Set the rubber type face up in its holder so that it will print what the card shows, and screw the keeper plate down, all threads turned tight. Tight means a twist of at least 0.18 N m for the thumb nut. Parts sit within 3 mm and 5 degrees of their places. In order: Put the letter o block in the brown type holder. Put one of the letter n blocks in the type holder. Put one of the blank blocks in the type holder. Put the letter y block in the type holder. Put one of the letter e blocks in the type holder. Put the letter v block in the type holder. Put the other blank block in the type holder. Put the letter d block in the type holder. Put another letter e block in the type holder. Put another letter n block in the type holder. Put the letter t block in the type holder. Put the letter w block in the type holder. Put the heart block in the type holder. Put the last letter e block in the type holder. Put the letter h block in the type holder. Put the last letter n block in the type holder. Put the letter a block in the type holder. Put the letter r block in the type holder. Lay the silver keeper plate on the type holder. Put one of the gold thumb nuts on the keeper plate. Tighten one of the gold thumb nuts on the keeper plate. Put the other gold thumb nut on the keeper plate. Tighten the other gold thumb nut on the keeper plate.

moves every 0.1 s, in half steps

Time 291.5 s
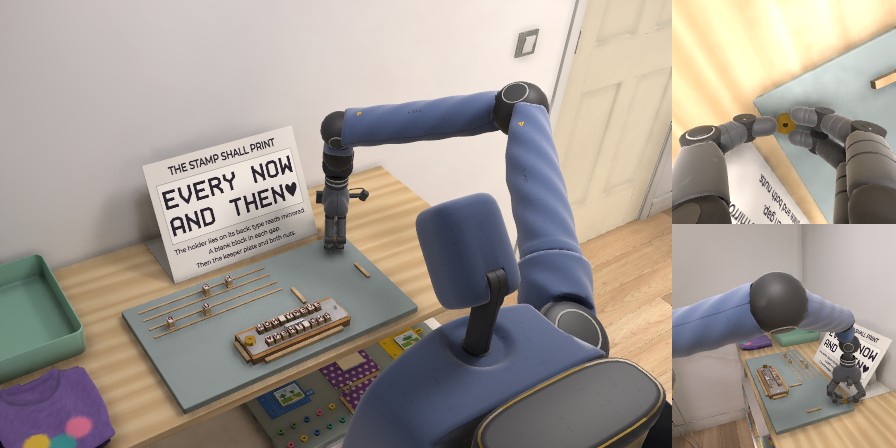C537 R518822664500600500507500400013t500481658i515517660m485516660e612697621

R499496497
R499490497
R499482497
R499472497
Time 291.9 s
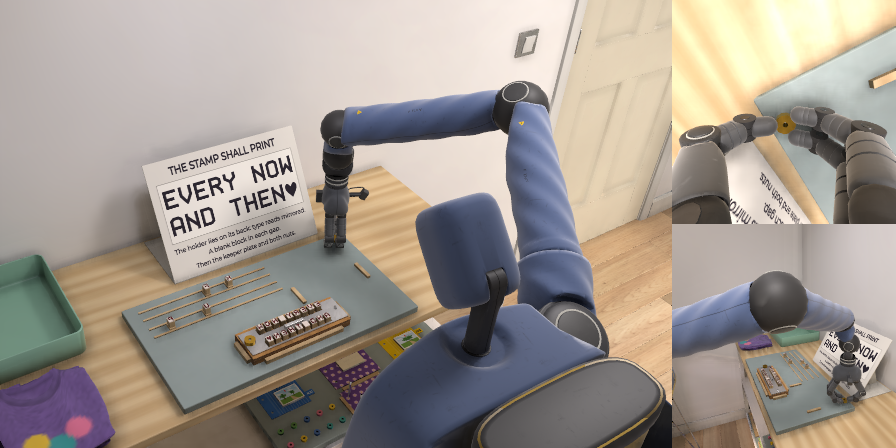C537 R518821664500600500507500400013t500481658i515517660m485516660e613696621

R500464496
R501454487500492500500e500476491
R500452470500484500500e504470489
R500460443500468500500e511470488
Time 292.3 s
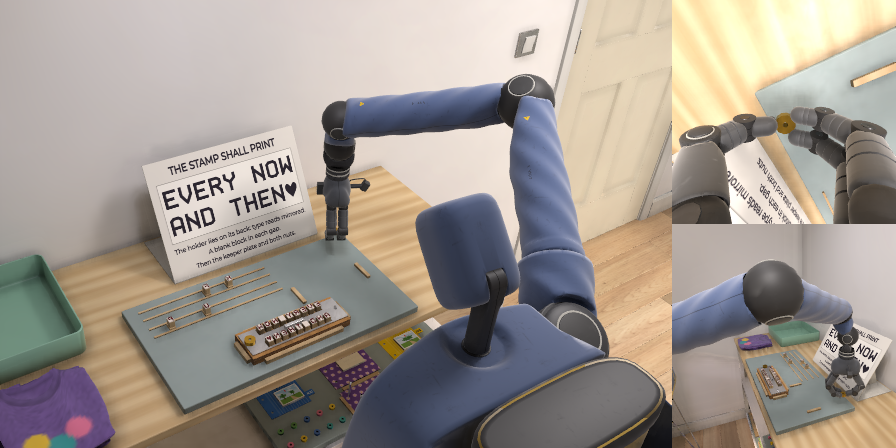C537 R518813661500600500512500401013t500481658i515517660m485516660e614690619

R501472419498452499500e513472489
R500486404498444499500e515476490
R500494400500440500500t500504498i500495497e512480491
R501496395500438500500t500505498m500495497e517498498
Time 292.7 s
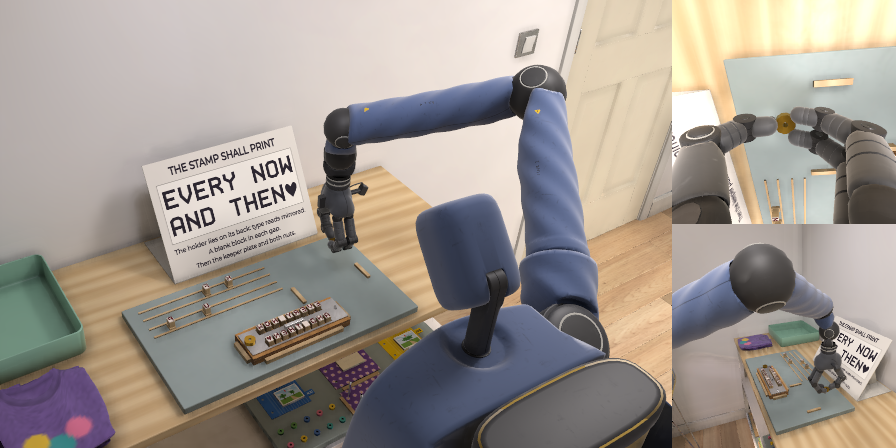C537 R519810642500600501549501413013t500481658i515517660m485516660e618684616

R501496395498440499500i500494497e519514506
R501498398497440501500
R501498398498440499500
R501496395498440499500
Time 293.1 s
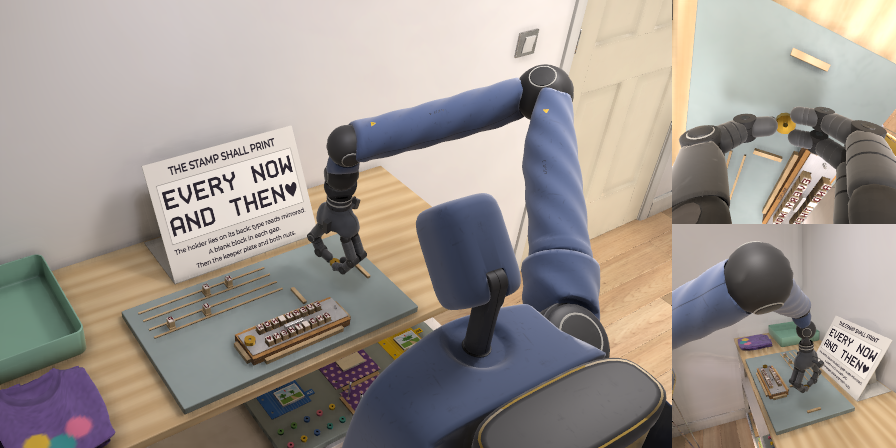C537 R519810621500600501582501443013t500481658i515517660m485516660e621683616

R501496395498438499500e490484492
R500496397497438501500e489482491
R499498402497442501500e483486493
R501502419498452499500
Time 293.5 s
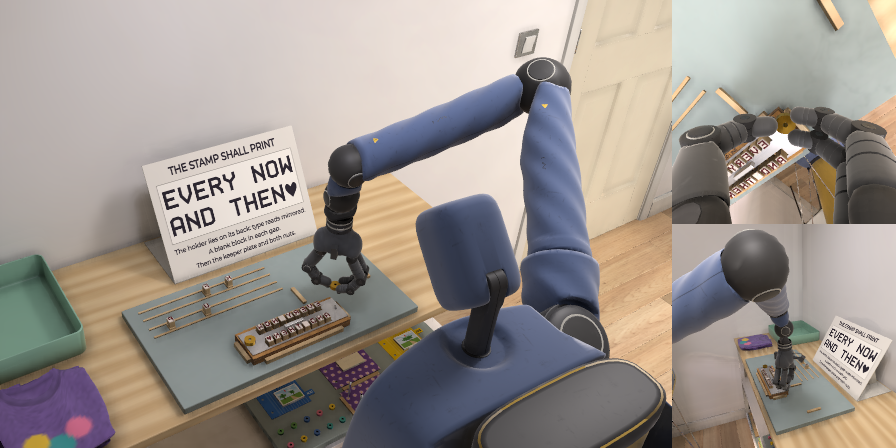C537 R519809602500600501598501480013t500481658i515517660m485516660e618679614

R501506441498466499500
R500512468497482501500
R501516487t500504499
R499510497t500503499i500496498m500496498
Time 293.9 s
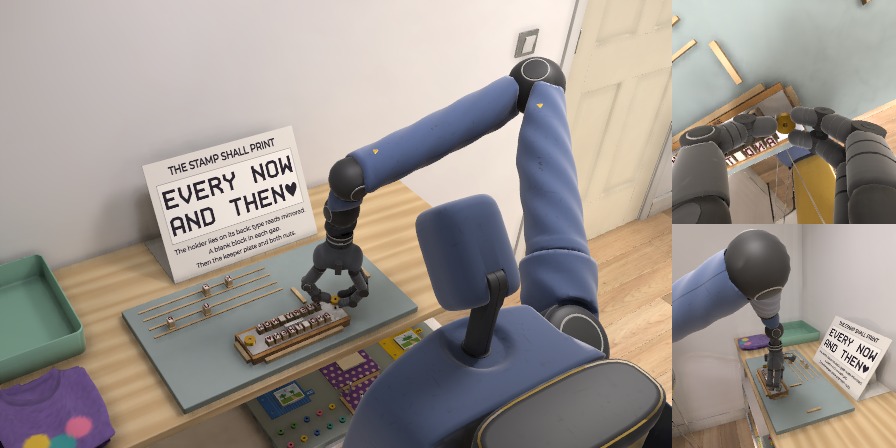C537 R519812591500600500600500501013t500481658i515517660m485516660e615679614

hold
R499498497
hold
hold
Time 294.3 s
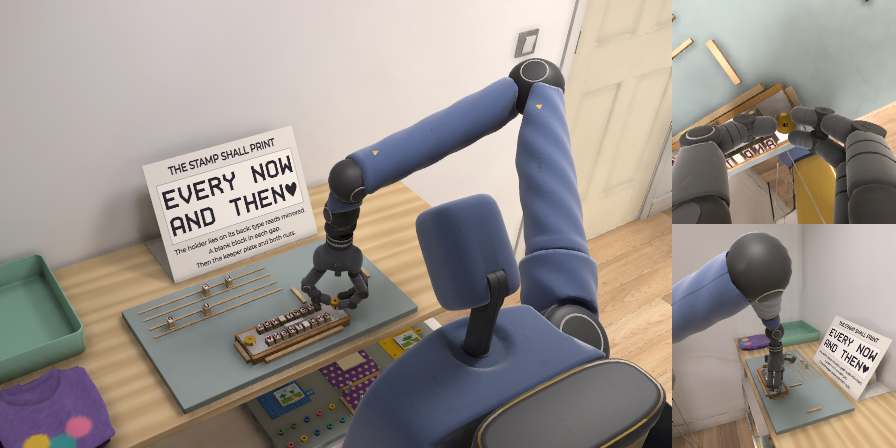C537 R519813591499600500600501501013t500480658i515517660m485516660e615680614

hold
hold
R499496497
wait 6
R499500497
R500502500501502498500
R500502500501514498500
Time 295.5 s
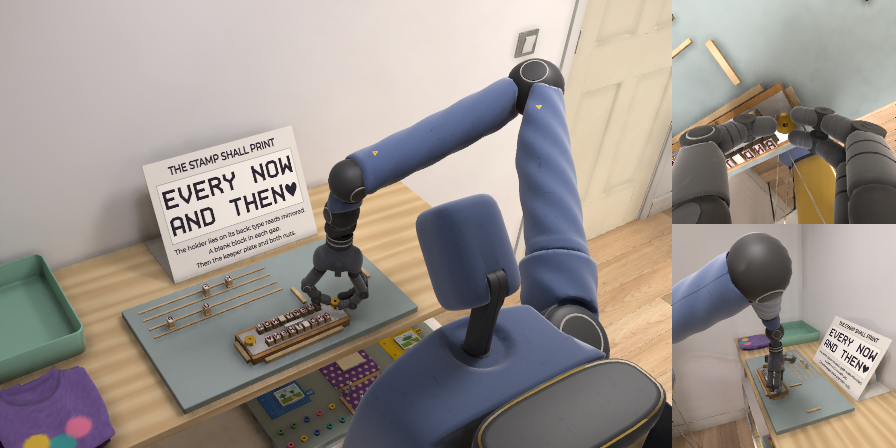C537 R519813592500600500600500500013t500480658i515517660m485516660e615680614

R498500499500528500500
R499500497500536500500e504510505
R501500498500538500500i500495497
R501500498502538501500t500504499i500494497m500495498
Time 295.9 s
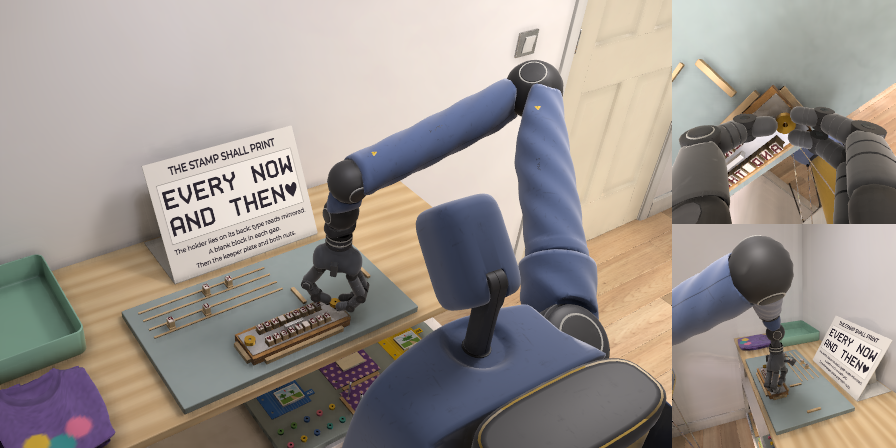C537 R519814592500600499597500476013t500480658i515517660m485516660e615682615

R501500498503538499500t500505498m500495497
R499500497501538498500e498506504
R497502496500538500500
R499504497500536500500
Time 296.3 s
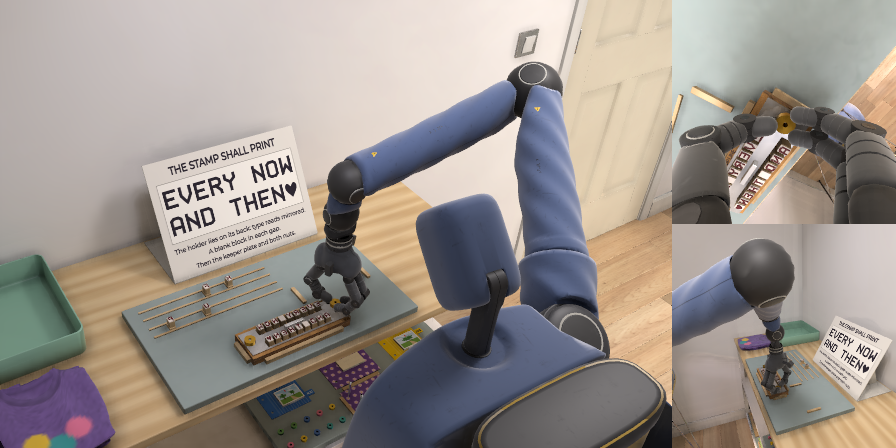C537 R519815592500600500587500450013t500481658i515516660m485516660e615683616

R499504497500534500500
R498500499500522500500
Rt500504498
Ri500494497
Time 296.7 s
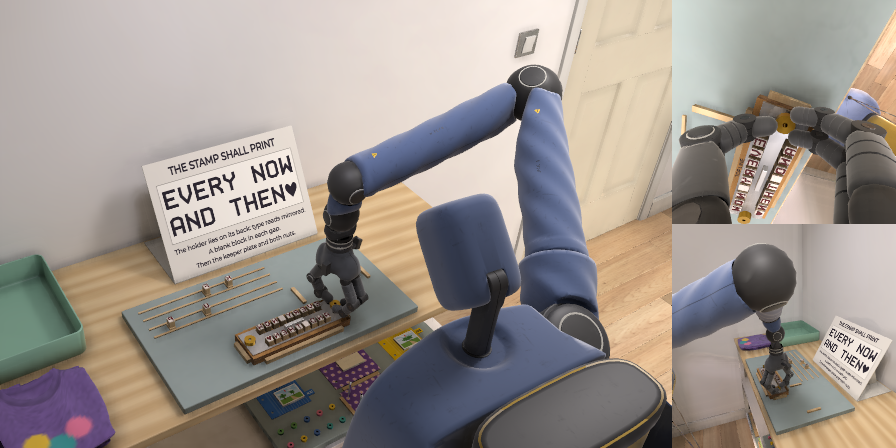C537 R519815592500600500577500436013t500480659i515516660m485516660e615685616

R499498497
Rt500505498
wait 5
R499498497500530500500e504504502
R499498497500558500500
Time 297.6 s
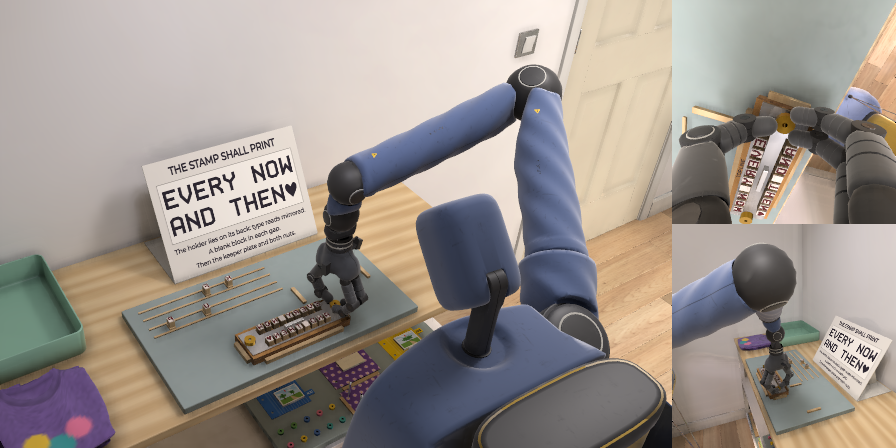C537 R520815592500600500572500431013t500480659i515516660m485516660e615685616

R499498497500570500500
R499496497500566500500e507512504
R499496497500542500500
hold
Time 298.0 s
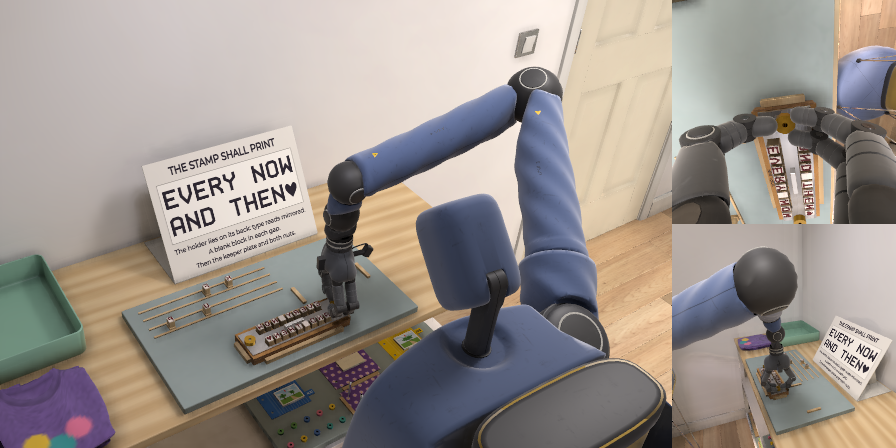C537 R520815592500600499536499407013t500480659i515516660m485516660e616686617

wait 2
R499498497t500502499i500497499m500497499
Rt500501500i500499500m500500501
Rt500498500i500502500m500502500
Rt500497500i500503500m500503500
Rt500496500i500504500m500505500
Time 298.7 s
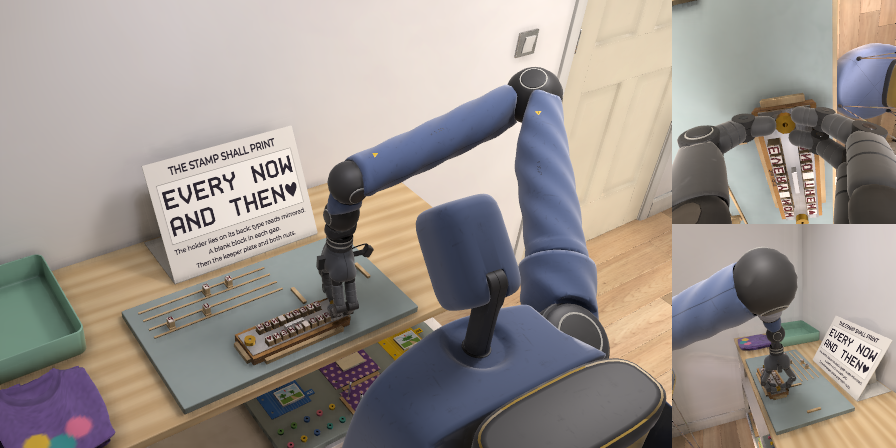C537 R520815592500600499535499407017t500478659i515518660m485518660e616686617

Rt500495500i500506500m500506500
Rt500497500i500505500m500505500
hold
hold
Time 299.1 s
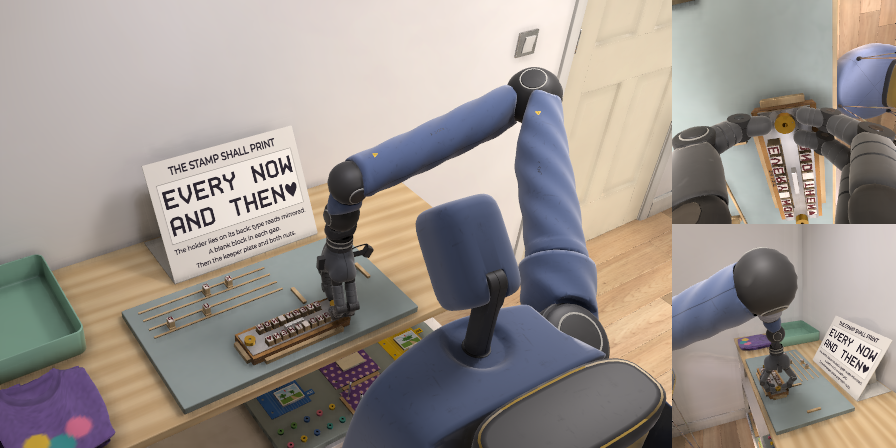C537 R520815592500600499536499407027t500474659i515524660m485524660e616686617

hold
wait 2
R499492497
R499482497
R499468497
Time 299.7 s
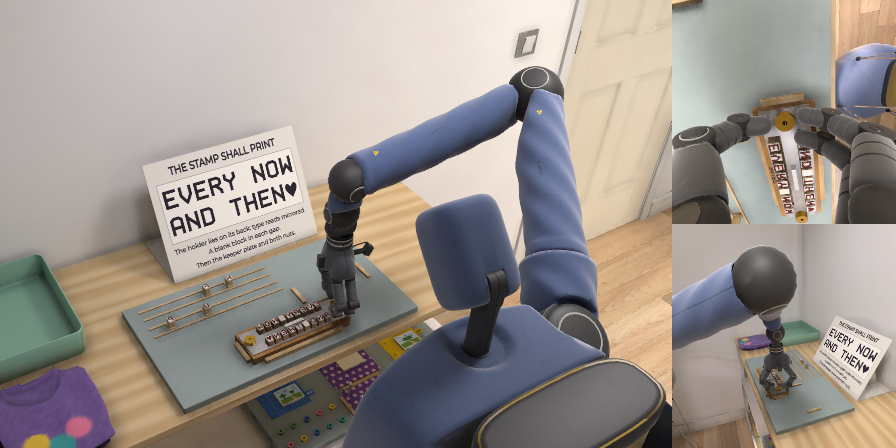C537 R520813592500600499536499407027t500474659i515524660m485524660e617686617

R500456496
R500458496503480499500
R502476496501442498500e500480491
R499494497500414500500e499486493
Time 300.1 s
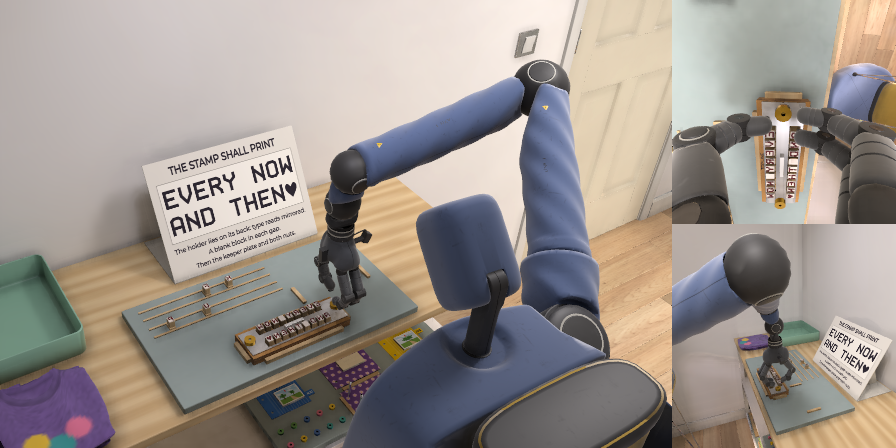C537 R520807592500600500553500415027t500474659i515524660m485524660e618681615

R498498499500404500500
R499496497500404500500e500490496
R499496497500404500500
R499496497500404500500e500488496
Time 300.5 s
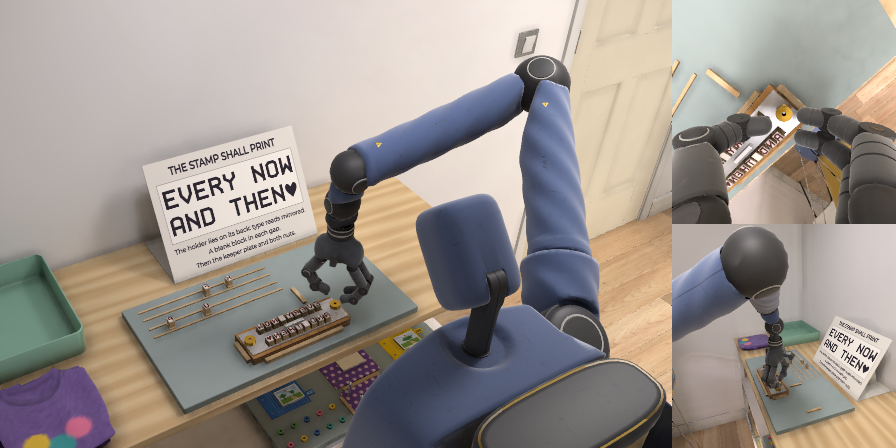C537 R520807592500600500598500478027t500474659i515524660m485524660e617678613

R501496498500404500500
R498496499500402500500e501486494
R499498497500402500500
R499496497500404500500e499488493
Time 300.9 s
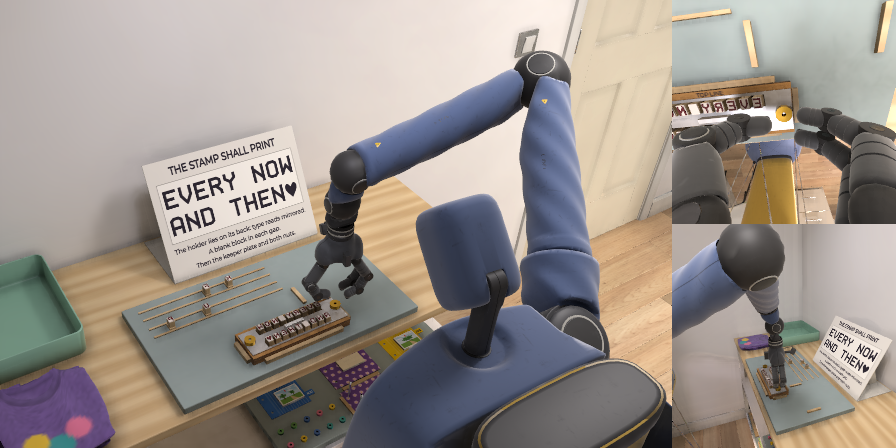C537 R520807592500600500591500540027t500474659i515524660m485524660e616675612

R499496497500404500500
R498496499500404500500e498488495
R499498497500404500500
R499496497500404500500e498488495
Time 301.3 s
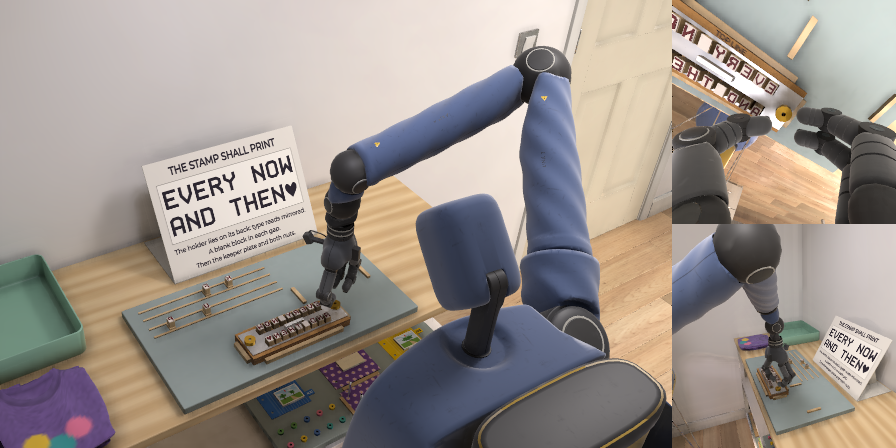C537 R520807592500600500534500594027t500474659i515524660m485524660e615671610

R499496497500404500500
R499496497500406500500e498486492
R499498497500432500500
R499496497500470500500
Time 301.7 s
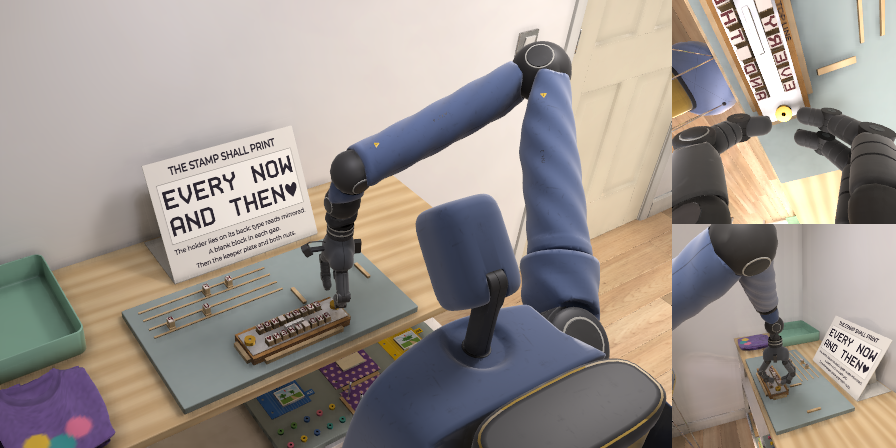C537 R520806592500600500481500598027t500474659i515524660m485524660e614668608

hold
hold
hold
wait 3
Rt500507505i500494502m500494502
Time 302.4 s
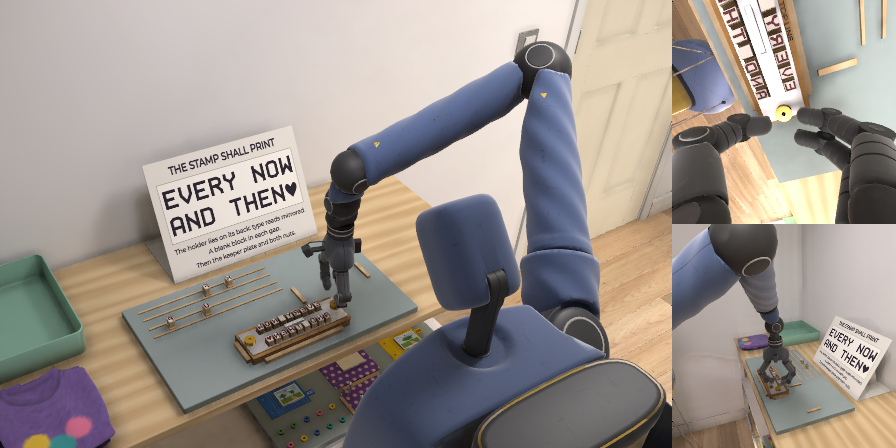C537 R520806592500600500478500598027t500474659i515524660m485524660e614668608

Rt500506506
Rt500507505i500494502m500494502
Rt500510501i500494502m500494502
Rt500512500i500494502m500494502
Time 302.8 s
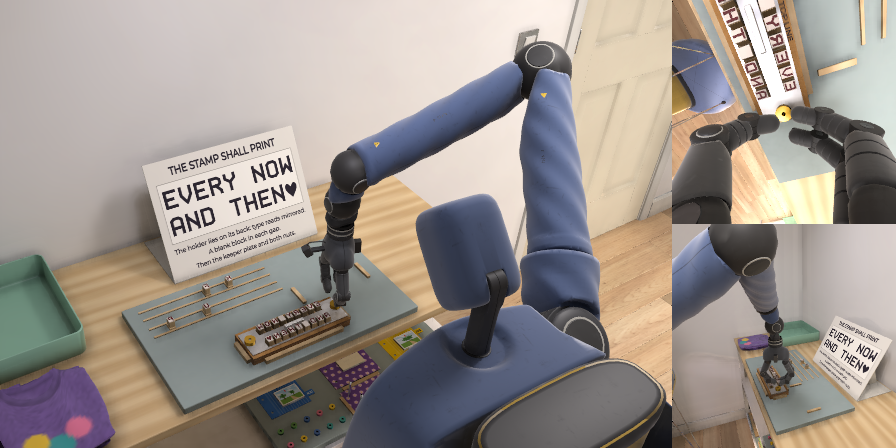C537 R520806592500600500478500598009t500485665i515516664m485516664e614668608

Rt500510500i500494502m500494502
Ri500494502m500494502
Rt500502501i500493501m500493501
Ri500493501m500493501
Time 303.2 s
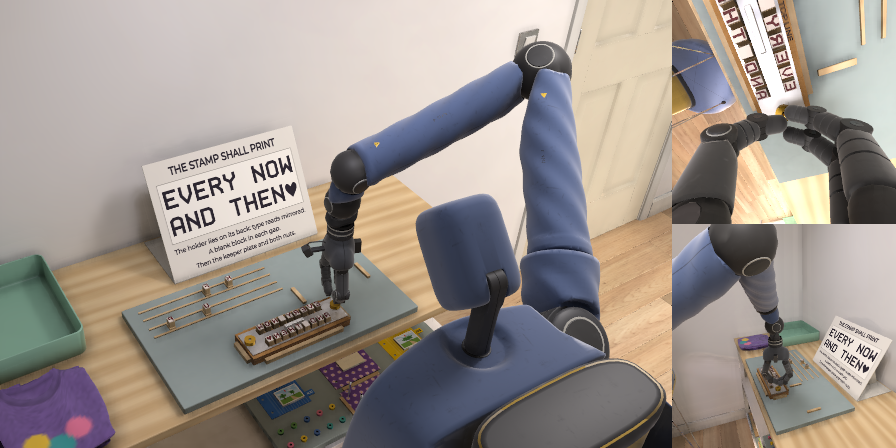C537 R520806592500600500478500598000t500492665i515509666m485509666e614668608

Rt500499502i500493501m500493501
Ri500493501m500493501
Ri500494501m500494501
R499498497t500500501i500496502m500496502
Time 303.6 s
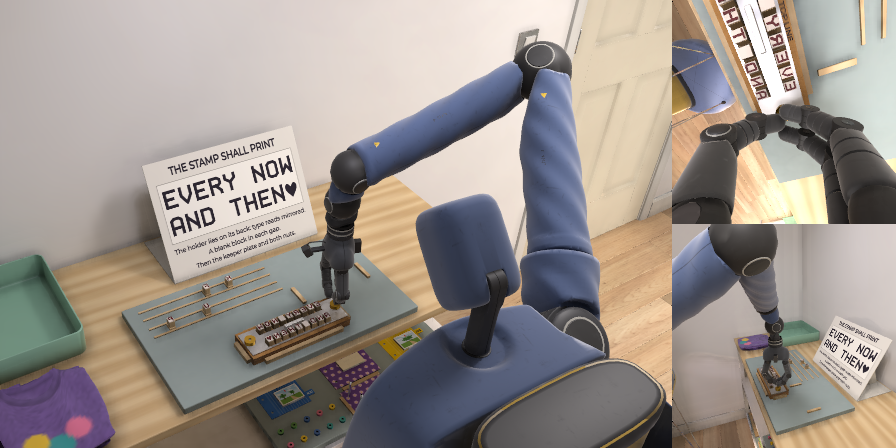C537 R520806592500600500478500598000t500490668i515503668m485503668e614668608

R499504497t500501500i500499502m500499502
R499510497i500501503m500501503
R499514497t500501500i500502503m500502503
R499514497500506500500t500499503i500502503m500502503
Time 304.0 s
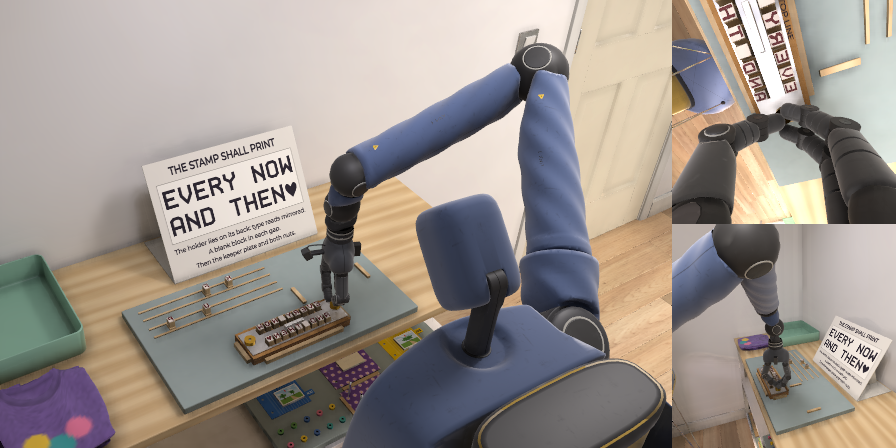C537 R520809592500600500479500598000t500490669i515505672m485505672e614670609

R499510497500540500500t500497504i500502503m500503503e500516509
R499502497500578500500t500496505i500503503m500503503e506518510
R499502497500596500500t500491507
R501504498500600500500t500490507i500505504m500502503e509524512
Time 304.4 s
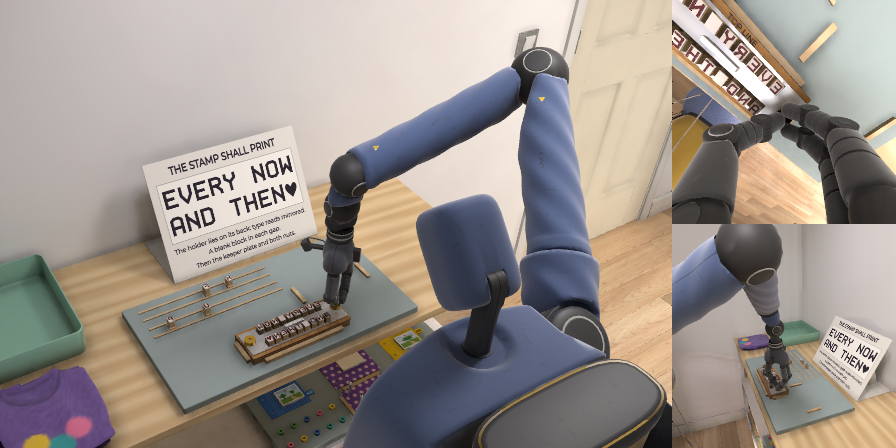C537 R520809592500600500533500594000t500490673i515506675m485507675e614672610

R502504496500600500500t500486507i500506504m500503503
R500506496501600498500t500482507i500506504m500504503
R498508495501600498500t500477507i500508504m500505504e500522512
R498510495501600498500t500477506i500509504m500507503e500520512
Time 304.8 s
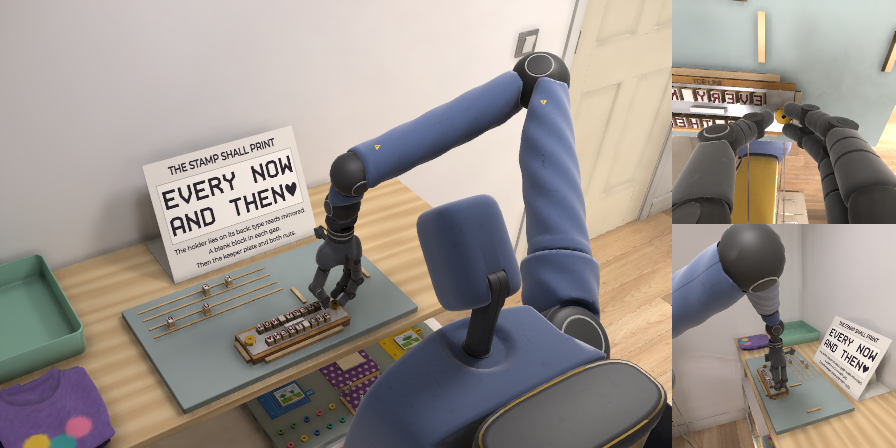C537 R520809592500600500588500548015t500471680i515508677m485509677e616675612

R500510496500600500500t500507497i500504502m500503502e505524512
R502510496500600500500t500515495i500505502m500504502e507526513
R499510506503604499500t500522493i500506503m500501500e507526513
R498508504501604498500t500513495i500509504m500499499e505524512
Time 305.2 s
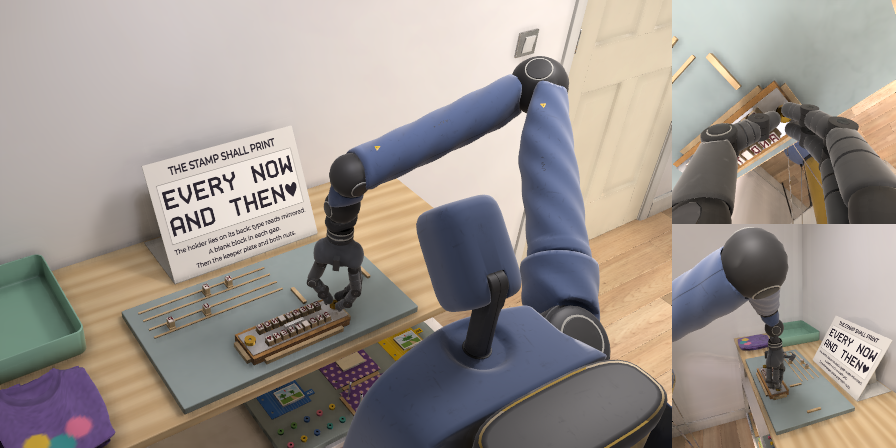C537 R519809592500600500597500477000t500487675i515506675m485512679e616679613

R500506500500602500500t500501500e506522510
R502506496500602500500t500494502i500513505
R505506496500602500500t500492503i500515505
R503506495500600500500t500496502e504522509
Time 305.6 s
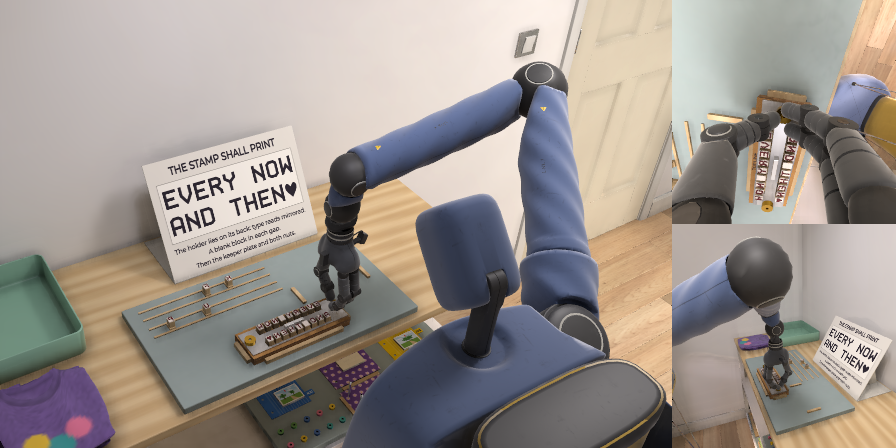C537 R519809592499600500556500417003t500483676i515506675m485511678e618682615

R502506496501600498500t500497501
R503504495499600497500t500499500e502520508
R503504495498600499500
R503504495500600500500t500501500i500513505e507522508
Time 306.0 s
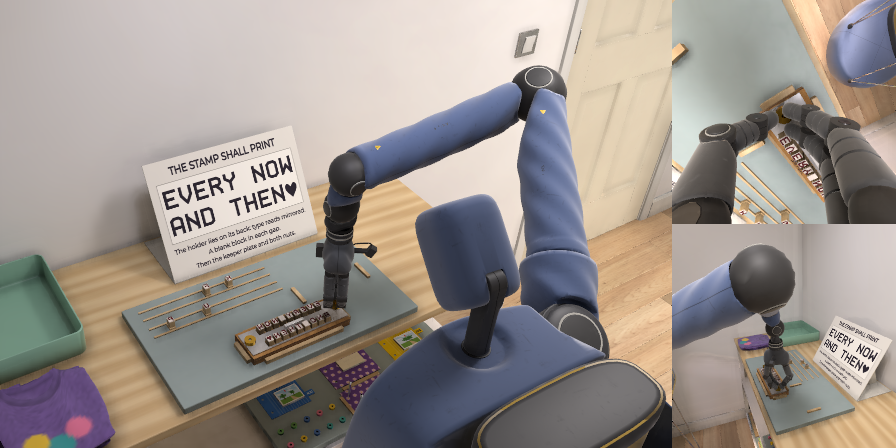C537 R519809592500600500487500401005t500481677i515507675m485511678e618685616

R501506494500600500500
R501506494500600500500i500512505e502520508
R501504494500600500500i500511505
R501504494500600500500i500510505e503520506
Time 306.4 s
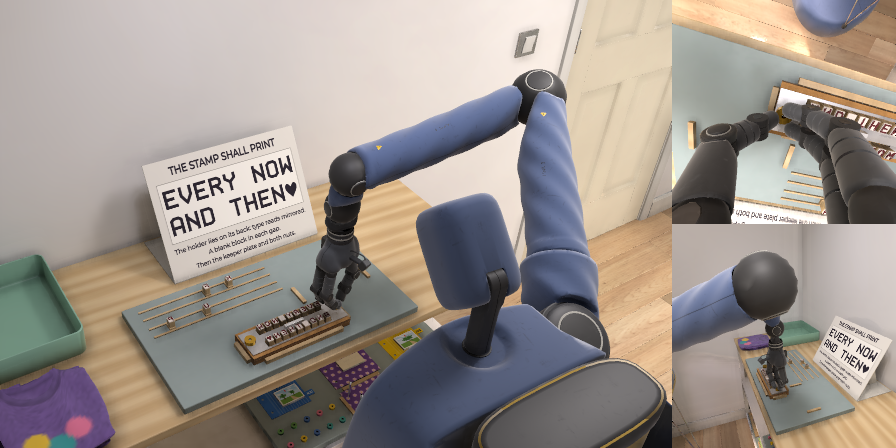C537 R520809592500600500424500435005t500482677i515507674m485511678e619688618

R500504496500600500500i500509504
R498504495500600500500t500501499i500508504e505520507
R498504495500600500500i500507504
R498504495500600500500i500506504e503518506
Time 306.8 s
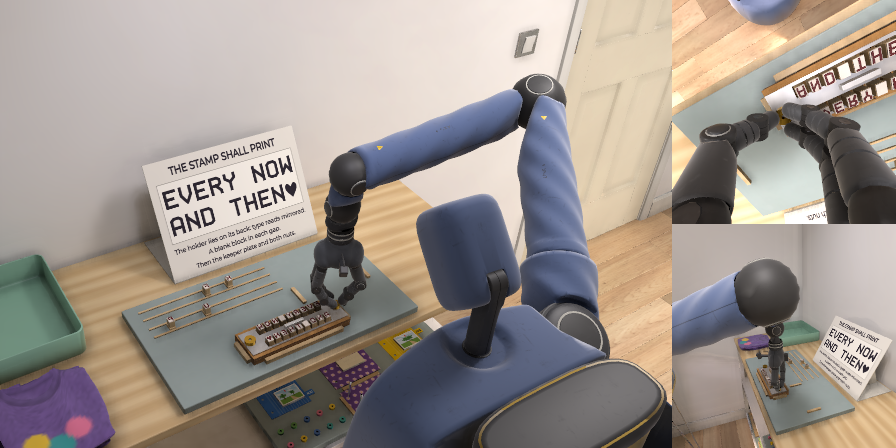C537 R520810592500600500400500503004t500482676i515506674m485511678e619691619

R500504496500600500500
R500504496501600498500e499518506
R499504497501598498500
R499504497500568500500
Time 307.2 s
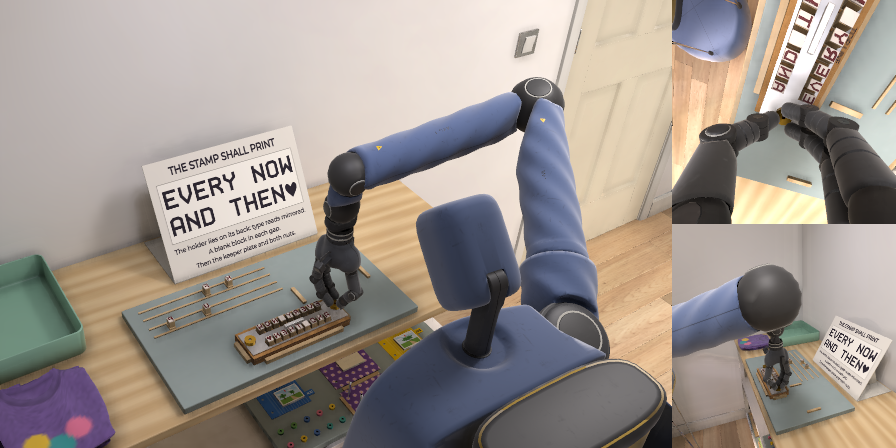C537 R519810592500600500426500567003t500483676i515505674m485512678e619693620

R500504496500528500500t500499501i500506504m500498500
R500504496500506500500t500499502i500507504m500497500
Ri500508504
Ri500510505m500496499
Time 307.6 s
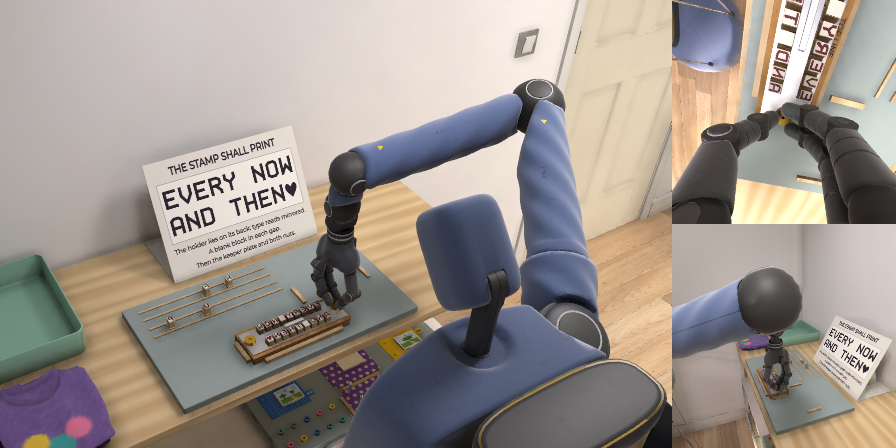C537 R520809592500600500430500571003t500482677i515505675m485511679e620694620

R500496496i500511505m500496498e500488496
R500486496500498500500t500499499i500513505m500495497e500470488
R497486496500472500500t500500499i500504503m500500499e497460485
R497490496500440500500i500500501e498468487
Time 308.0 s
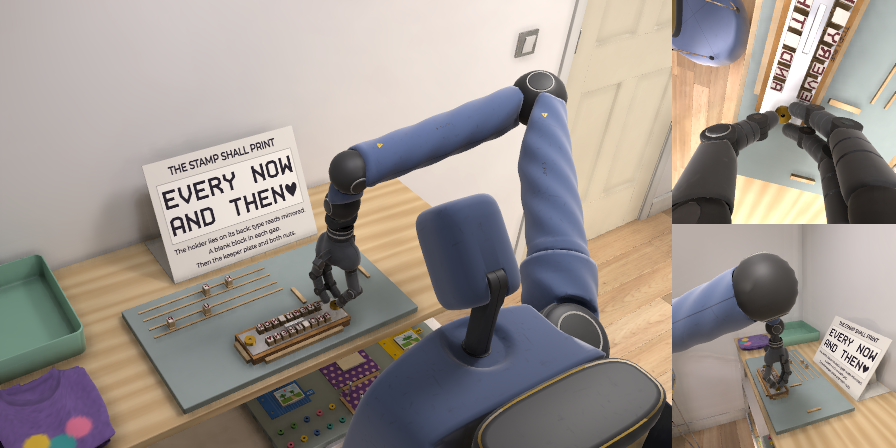C537 R519808592500600500420500561007t500482677i515514679m485509677e619688618

R500496496500422500500i500496499m500502501e499482493
R502498496500412500500
R499498497500406500500e501494498
R499496497500402500500e500488496
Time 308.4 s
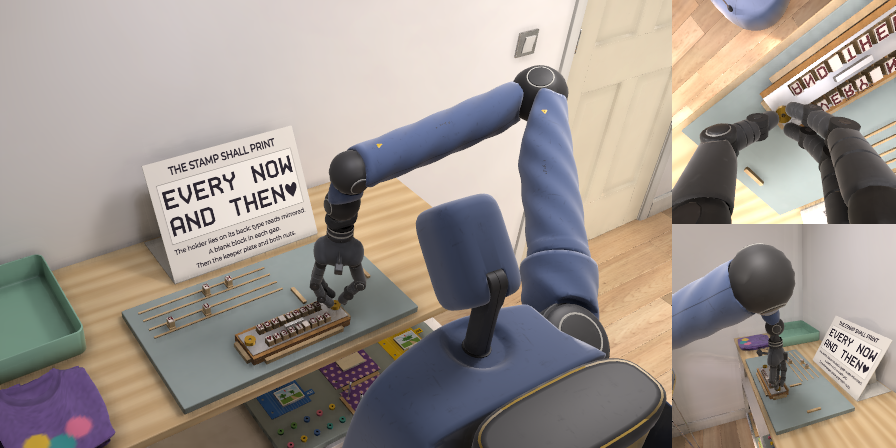C537 R519808592500600500400500499006t500482677i515511678m485510678e618685616

R499496497500400500500
R499496497500400500500i500499500e500490496
R499498497500404500500
R499498497500408500500
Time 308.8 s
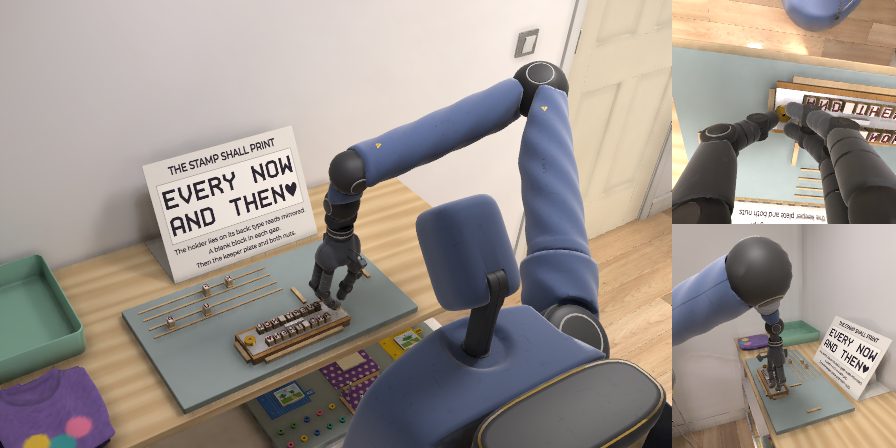C537 R519808592500600500426500433006t500482677i515511678m485510678e618682615

R501498498500408500500
R501498498499404502500
R499498497499402502500
R499498497500400500500
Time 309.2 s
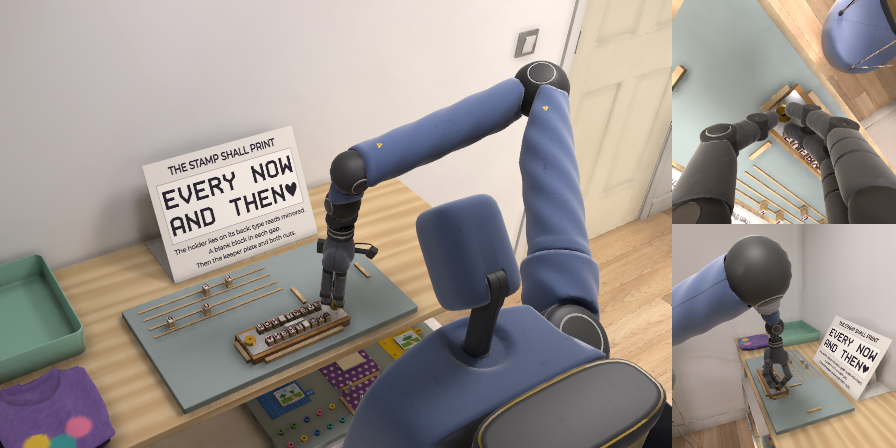C537 R520808592500600499487499401006t500482677i515511678m485510678e618682615

R499496497500402500500e497488494
R499496497500402500500
R500496496502400501500e498486495
R502500496500400500500
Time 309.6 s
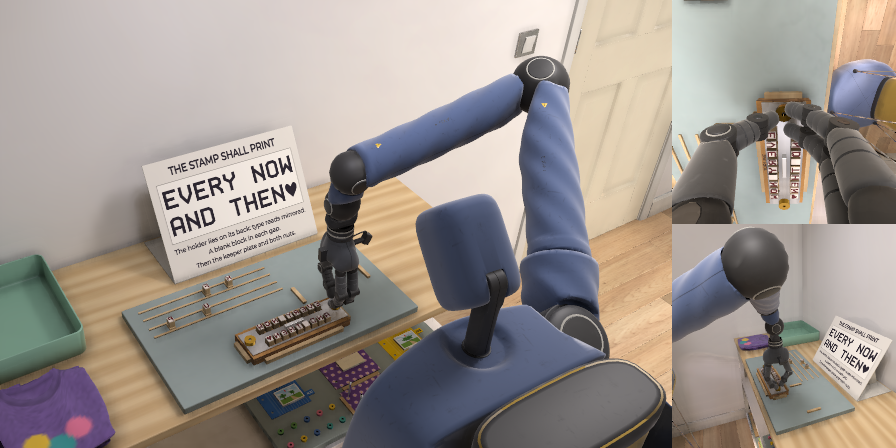C537 R520808592500600500549500413006t500482677i515510678m485510678e617678613

R501498498500400500500e500488496
R498498499499402502500
R499496497499402502500e499488493
R499498497500400500500
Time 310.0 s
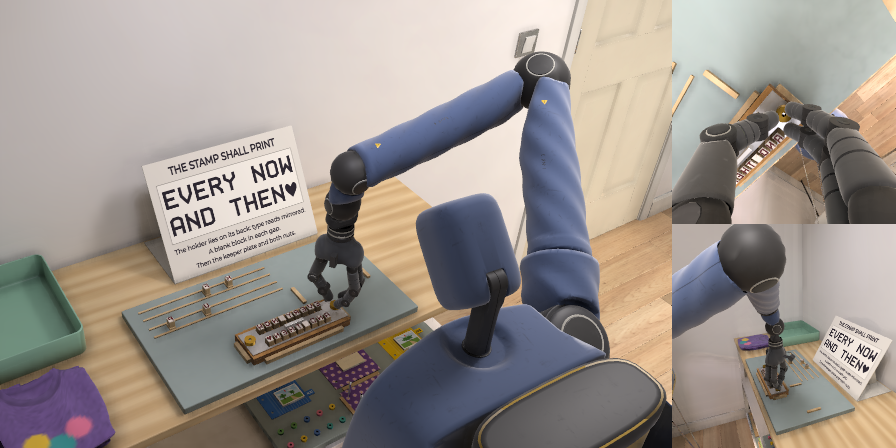C537 R520808592500600499597500477006t500482677i515510678m485510678e616675612

R499496497502400501500e498488492
R498498499500402500500
R501496498500402500500e499488493
R499498497499400502500
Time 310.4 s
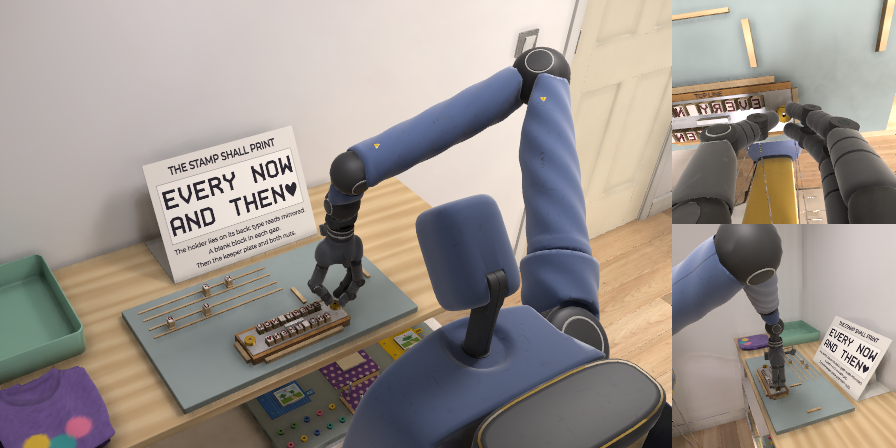C537 R520808592500600500588500548006t500482677i515510678m485510678e615672610

R499498497499400502500e499486493
R498498499500402500500
R496496498500402500500
R499498497500400500500e497488494
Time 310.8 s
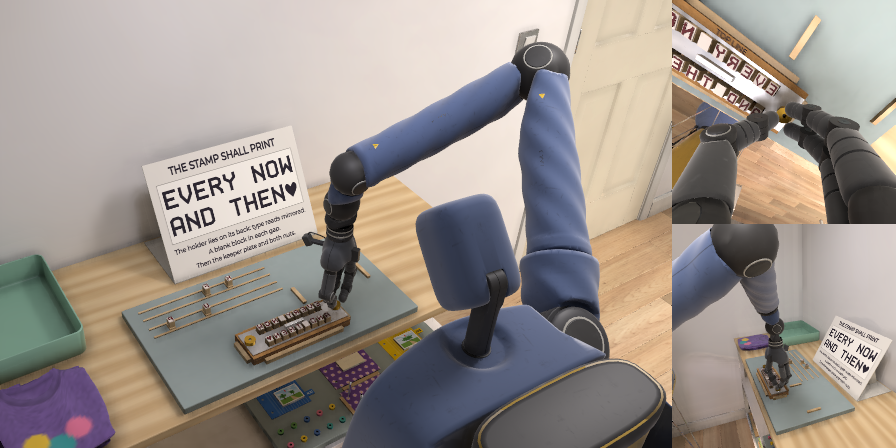C537 R519808592500600500533500594006t500482677i515510678m485510678e614669608

R501498498500400500500
R499498497500406500500e493486492
R497506496500438500500
R499514497500480500500
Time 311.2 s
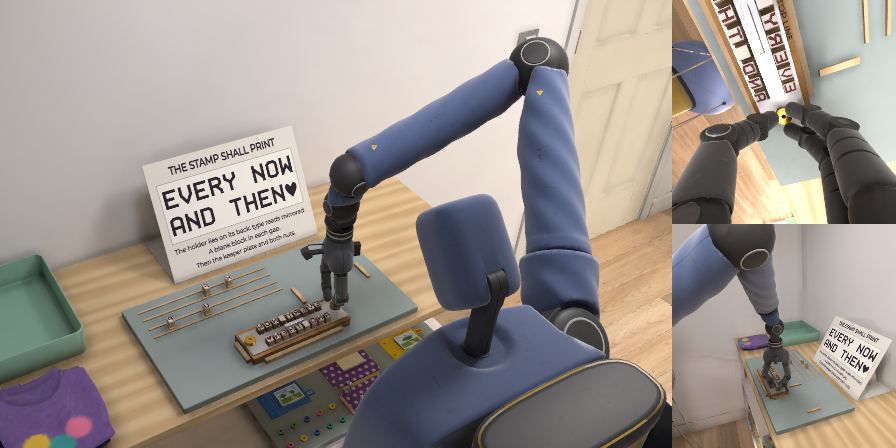C537 R519808592500600500480500598006t500482677i515510678m485510678e612666606

R501514498500532500500
R502510496500576500500m500501502e507526516
R500508496500598500500e512524516
R501508494500602500500e509528516
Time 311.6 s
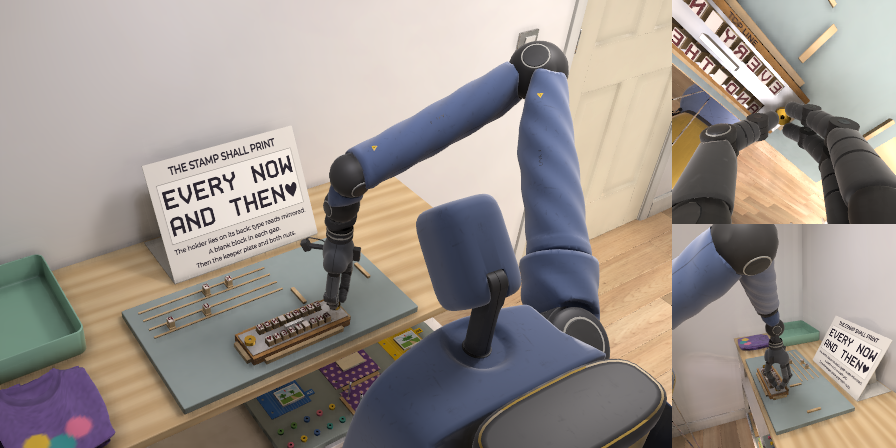C537 R520809592500600500531500595005t500482677i515510678m485509677e612668608

R501510494500602500500e511530517
R500510496499602502500e512528516
R498510495499602502500e512528516
R498510495500602500500e509530516
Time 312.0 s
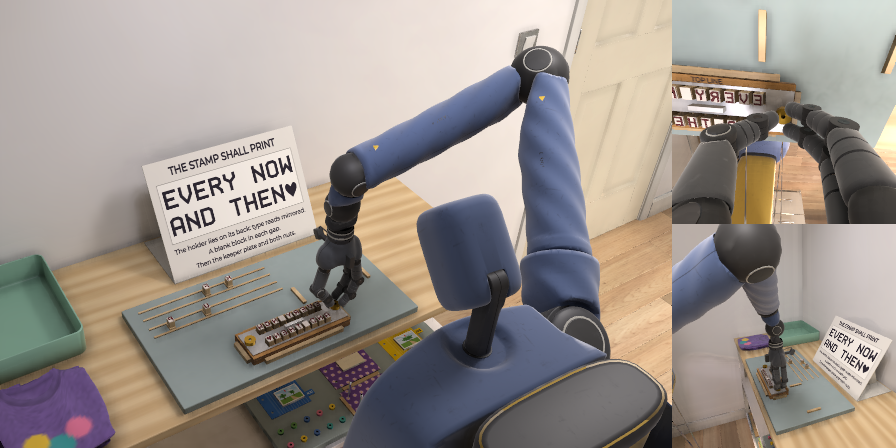C537 R520809592500600500587500550005t500482677i515510678m485509677e614671610

R498510495500602500500e509530516
R497510496502600501500e509530516
R497510496502600501500e508526514
R499510497502602501500e508528514
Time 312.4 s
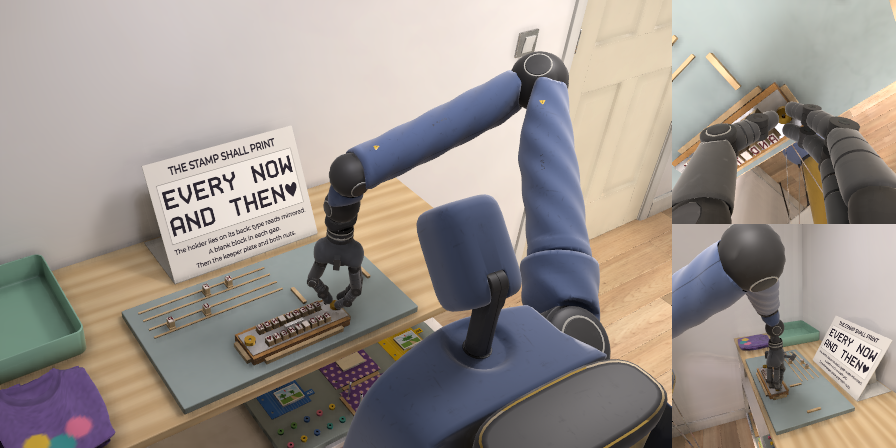C537 R520809592500600500598499479005t500482677i515511678m485509677e615675612

R499510497502602501500e508526514
R499510497502602501500i500500499m500502503e507524513
R499510497502602501500m500503503e506522510
R499510497500602500500i500499499m500504503
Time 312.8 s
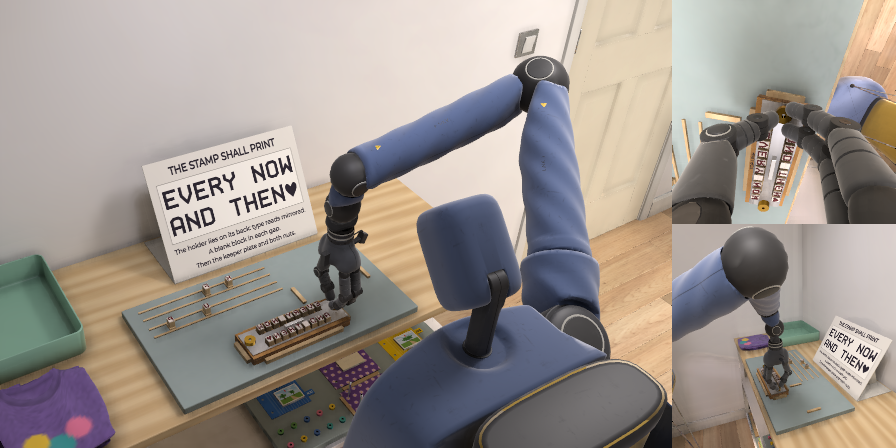C537 R520809592500600500559500419005t500482677i515511678m485507676e617678613

R499508497501602498500m500506504
R499508497501602498500i500499500m500508504e500524512
R499510497503602499500m500510504e500520509
R499510497503602499500m500511504e501522510
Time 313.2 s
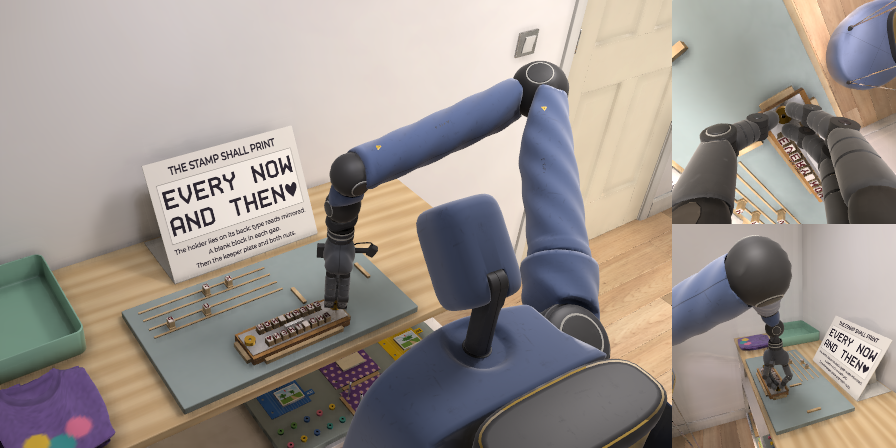C537 R520809591500600500489500401005t500482677i515511678m485508676e618682615

R499508497501602498500m500512505e501524510
R498508499501600498500m500512505e501522510
R498508499501598498500e497512505
R499508497501596498500m500511504e499500502
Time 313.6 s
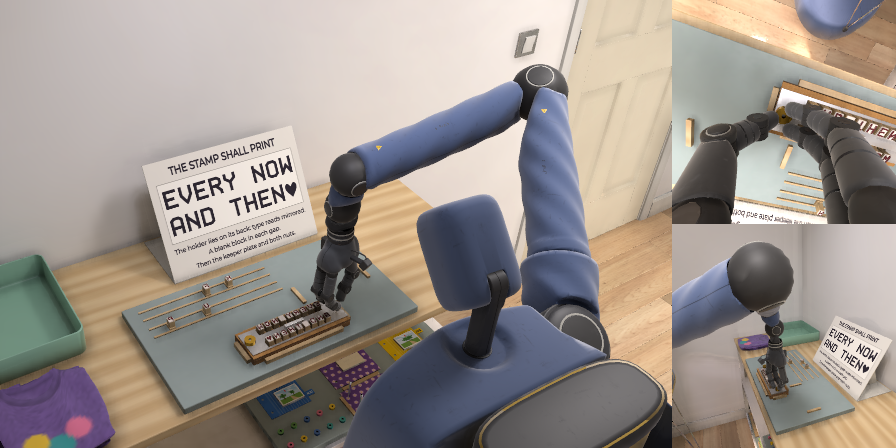C537 R520809592500600500427500432005t500482677i515510678m485509676e618684616

R499508497500596500500m500510504e499506502
R498508499500600500500m500509504e501520507
R500508500501602498500m500507504e503524511
R500508500501602498500m500506504e501524510
